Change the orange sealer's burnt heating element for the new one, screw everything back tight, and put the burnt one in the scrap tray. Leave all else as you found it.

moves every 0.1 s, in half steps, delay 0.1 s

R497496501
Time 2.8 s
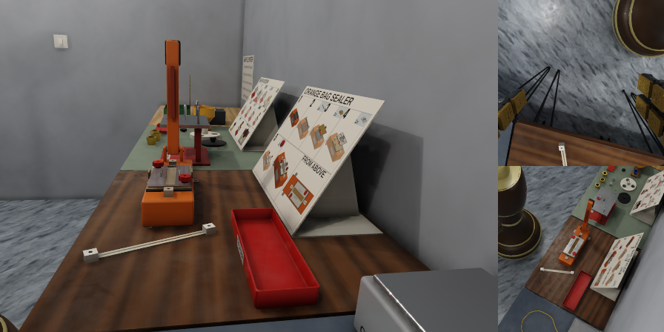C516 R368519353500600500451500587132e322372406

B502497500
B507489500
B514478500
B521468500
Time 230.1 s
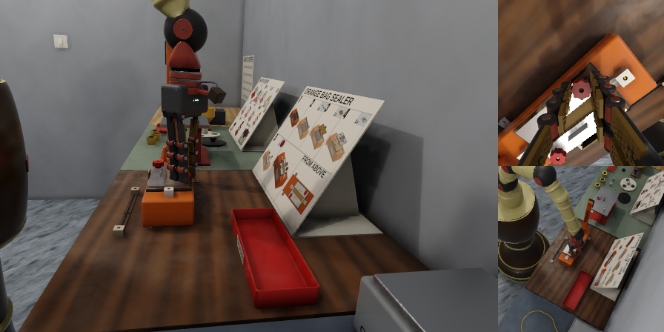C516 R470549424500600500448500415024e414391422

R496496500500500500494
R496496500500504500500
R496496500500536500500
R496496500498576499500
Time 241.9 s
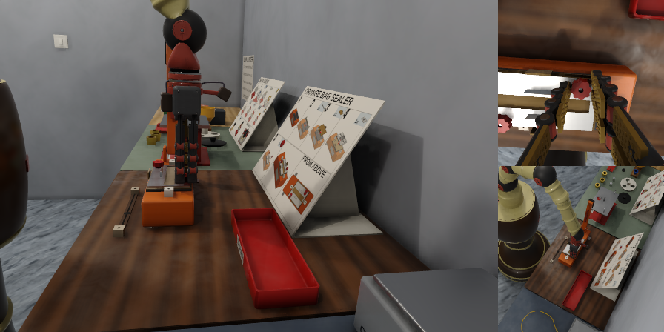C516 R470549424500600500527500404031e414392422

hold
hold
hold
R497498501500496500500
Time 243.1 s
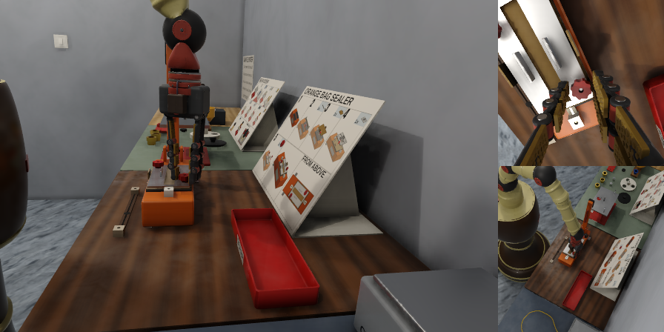C516 R470549424500600500599500486031e414392422

R498496499500398500500
R497496501500398500500
R497496501500396500500
R496498500500396500500
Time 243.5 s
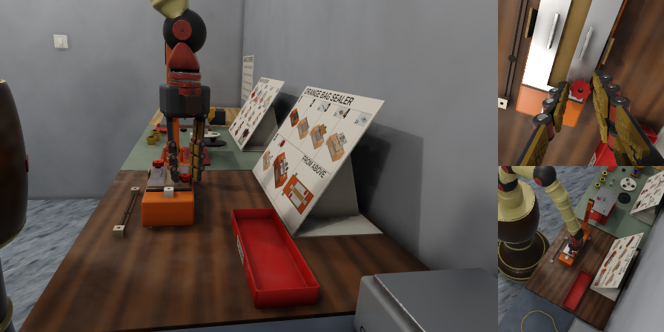C516 R470549424500600500574500567031e414392422

R498498499500396500500
R498496499500396500500
R497496501500396500500
R497496501500398500500
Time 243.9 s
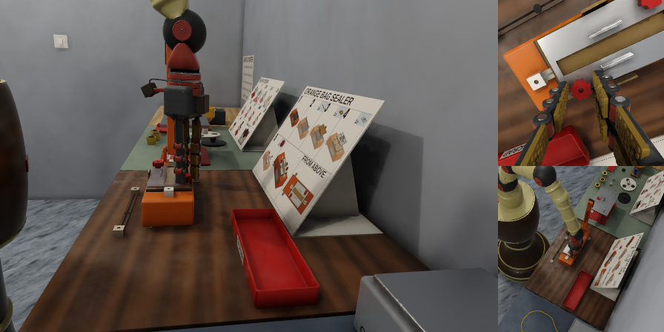C516 R470549424500600500515500599031e414392422

R497496501500398500500
R498496499500396500500
R498496499500396500500
R497496501500396500500
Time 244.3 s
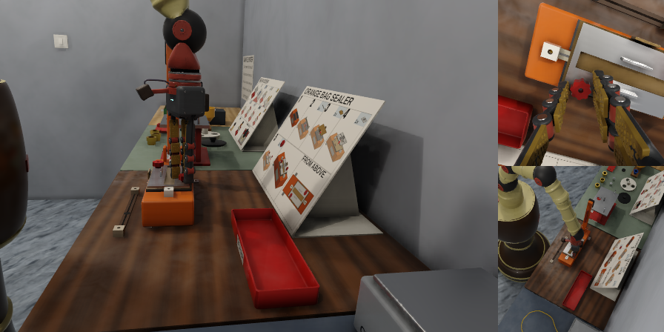C516 R470549424500600500434500575031e414392422

R497496501500396500500
R497496501500396500500
R497498501500398500500
R497498501500398500500
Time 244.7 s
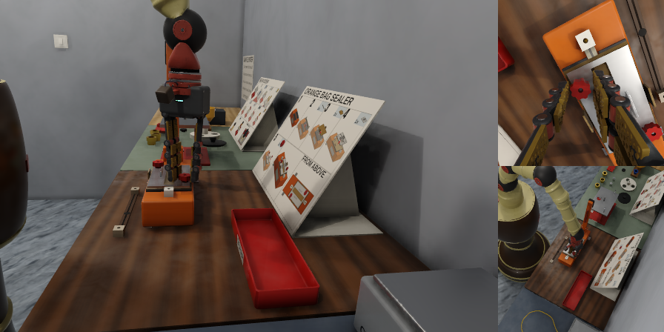C516 R470549424500600500400500507031e414392422

R497496501501396498500
R498496499501396498500
R498496499500396500500
R497496501500400500500
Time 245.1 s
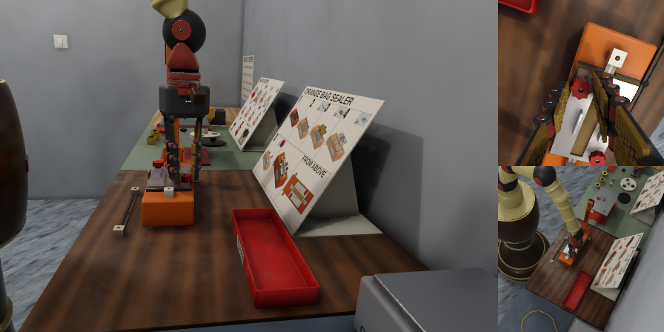C516 R470549424500600500418500443031e414391422

R499496502500432500500
R497496501500472500500
hold
R497496501500500500487
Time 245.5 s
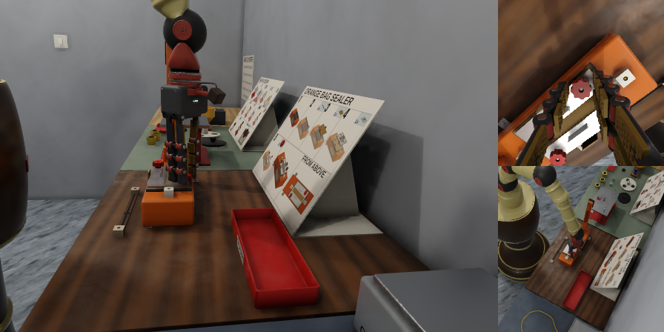C516 R470549424500600500448500415031e414392422

hold
hold
hold
hold
hold
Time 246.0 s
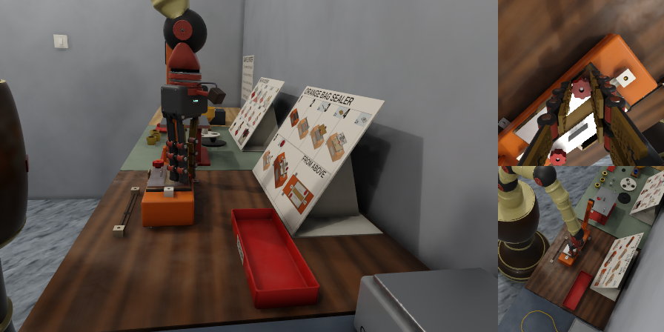C516 R470549424500600500448500415024e414392423

hold
R498498499500500500494
R498498499500504500500
R498498499500536500500
R498498499500576500500
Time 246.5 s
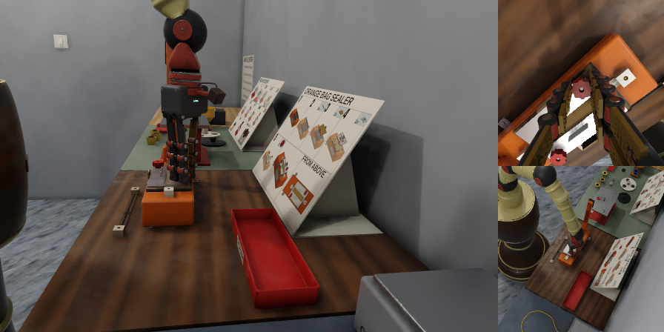C516 R470549424500600500447500415023e414392422

R496498499498598499500
R496498500498602499500
R496498500500604500500
R496498500500604500500
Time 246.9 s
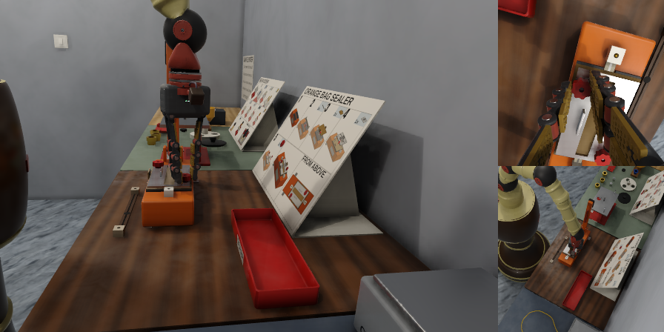C516 R470549424500600500406500465023e414392423

R496498500500604500500
R496498500500604500500
R496498500500604500500
R496498500500604500500
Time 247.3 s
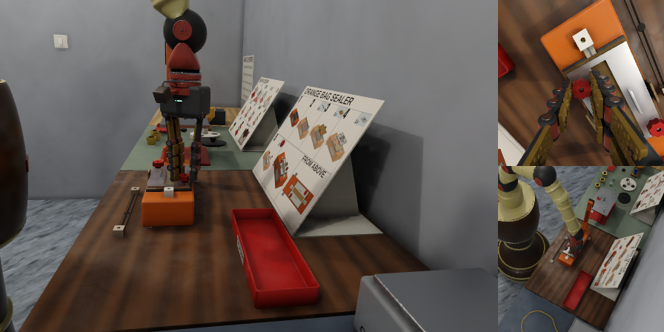C516 R470549424500600500409500542023e414392422

R496498500500604500500
R496498500500602500500
R495498502500602500500
R497498503498604499500
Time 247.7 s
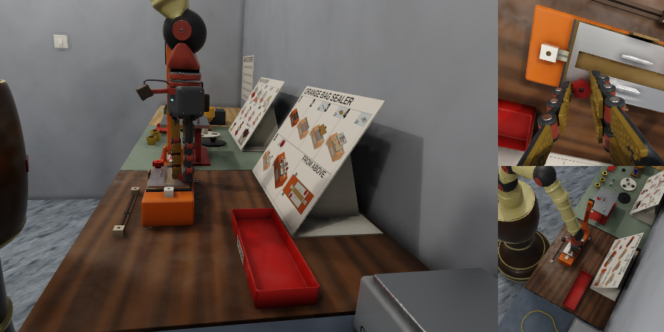C516 R470549424500600500473500596023e414392422

R497498503500604500500
R497498503500604500500
R497498503500604500500
R497498501500604500500
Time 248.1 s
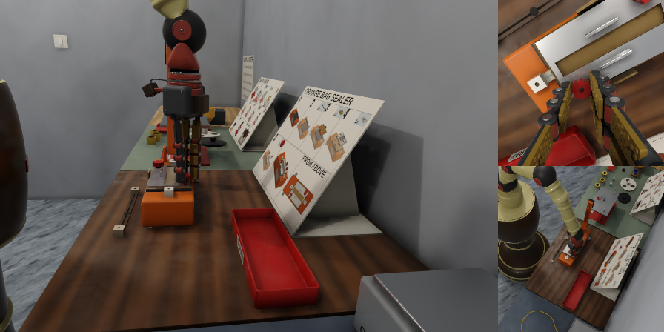C516 R470550424500600500540500592023e414392422

R497498501500604500500
R497498501500604500500
R499498502500604500500
R499498502500604500500
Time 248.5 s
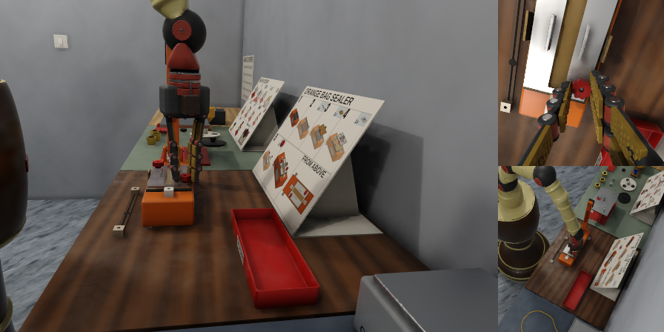C516 R470550424500600500593500537023e414392422

R499498502500604500500
R499498502500604500500
R499498502500602500500
R499498502498602499500
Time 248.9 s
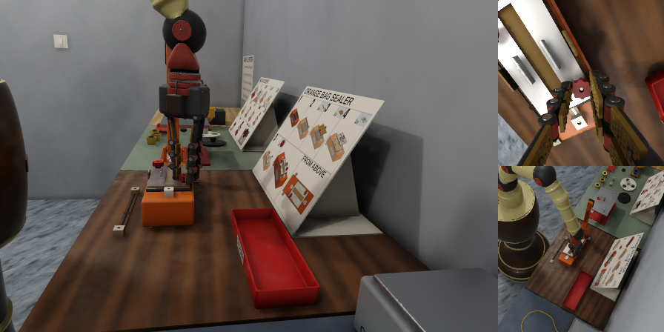C516 R470550424500600500588500452023e414392422

R499498502498604499500
R498498499500602500500
R498498499501568498500
R498498499501528498500
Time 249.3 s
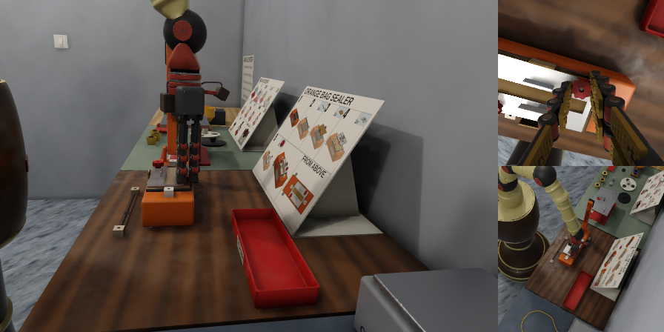C516 R470550424500600500532500405023e414392422

R498498499500506500500
hold
R498498499500498500514
R498496499500498500508
hold
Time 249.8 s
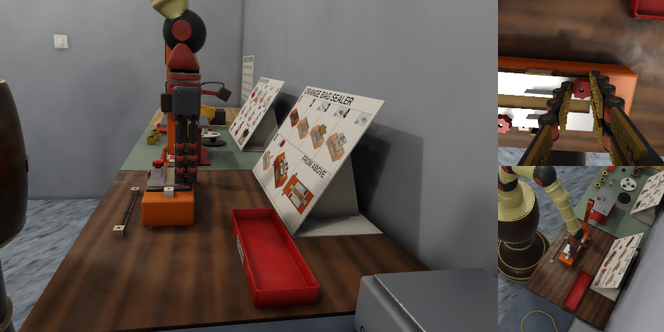C516 R470550424500600500527500404023e414392422

R498496499498500499500
hold
R497496501500500500500
R497496501500496500500
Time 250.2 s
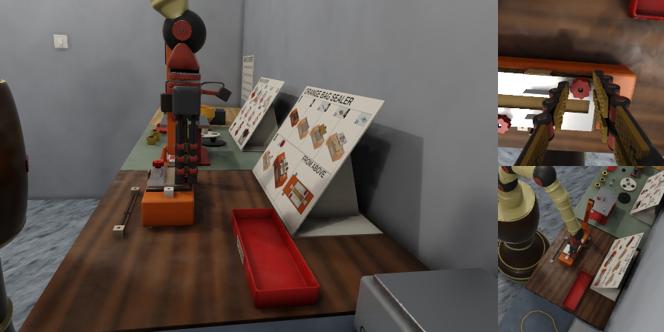C516 R470550424500600500527499404031e414392422

R499496502500464500500
R499496502500424500500
R497496501500402500500
R497496501500398500500
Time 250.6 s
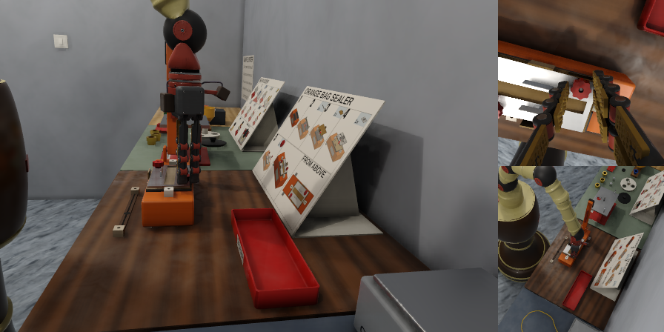C516 R470550424500600500553500415031e414392423

R497496501500396500500
R498496499500396500500
R498496499502396501500
R497496501502398501500
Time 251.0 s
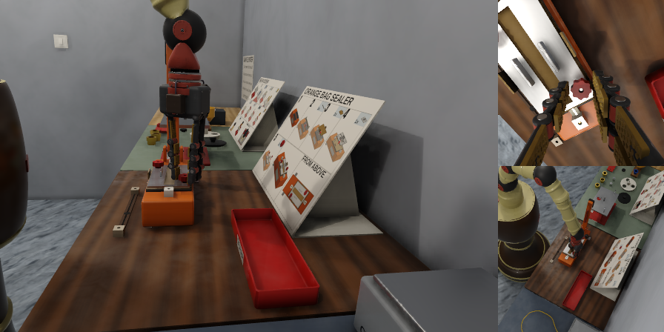C516 R470549424500600499599500486031e414392422

R497498501500398500500
R497498501500396500500
R497496501500396500500
R498496499500396500500
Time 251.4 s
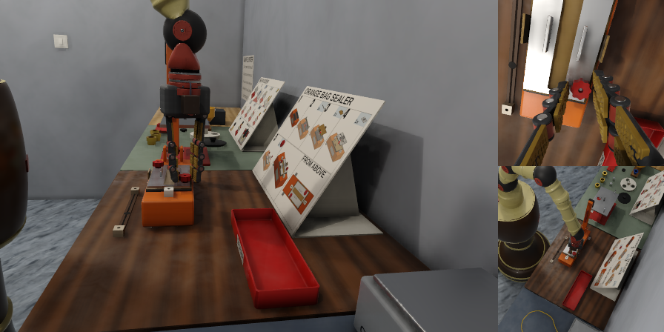C516 R470550424500600500580500559031e414392423

R498496499500396500500
R497496501500396500500
R497496501500398500500
R497498501500398500500
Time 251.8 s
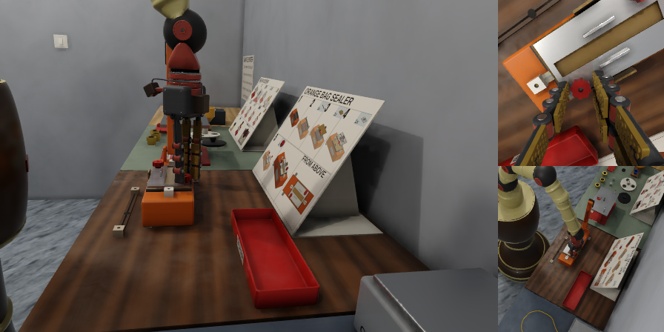C516 R470549424500600500515500599031e414392423

R498498499500396500500
R498496499500396500500
R497496501500396500500
R497496501500396500500
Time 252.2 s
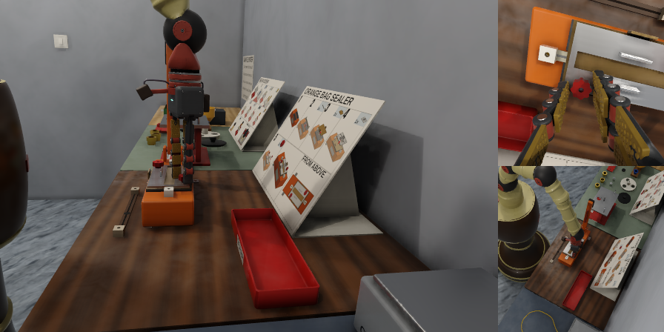C516 R470549424500600500442500581031e414392423

R497496501500396500500
R497496501500398500500
R497498501500398500500
R497498501500396500500
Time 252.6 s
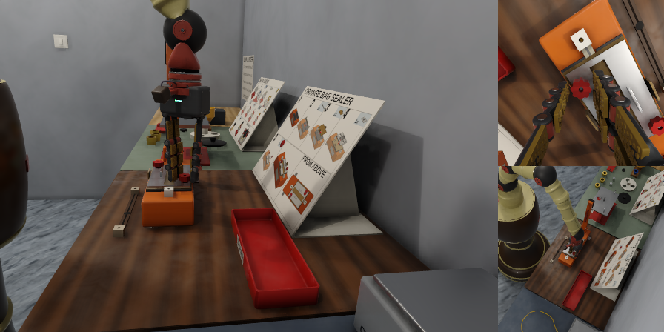C516 R470549424500600500401500517031e414392423

R497496501500396500500
R498496499500396500500
R498496499500396500500
R496496500500400500500
